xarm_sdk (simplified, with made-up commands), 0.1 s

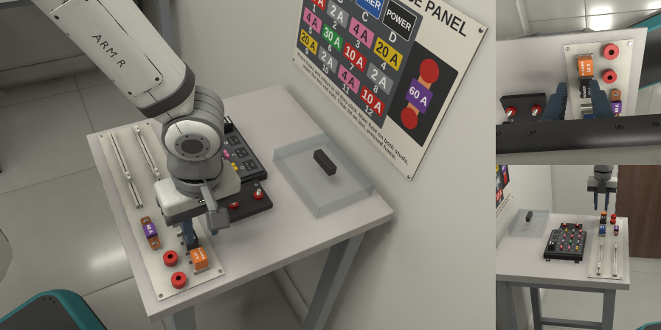R 389 -299 71, 1 0 -100, -95 32 -1, 30. Camera 153 -598 626, 51 46 -73, 70 -71 5
arm.set_servo_cartesian([389.4, -299.2, 70.6, -179.6, 0.4, -108.9])
arm.set_gripper_position(230)

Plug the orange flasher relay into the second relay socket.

arm.set_servo_cartesian([372.4, -312.3, 62.4, -179.8, 0.1, -109.0])
